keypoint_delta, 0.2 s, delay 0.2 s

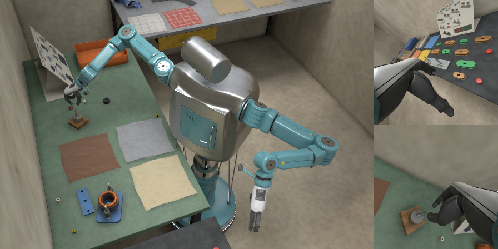R -554 1357 1397, 0 100 0, -100 0 5, 8, tips 16 31 123, 16 63 124, 6 43 73. L 291 1229 683, 0 100 0, 12 0 99, 96, tips 15 12 123, 21 -106 124, 4 -106 125. Base. Camera 1512, 2 73 68, 100 -3 0

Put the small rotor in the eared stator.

R497507500508500499493500499t500495501i499505501m500500501 L500500500 B500500500
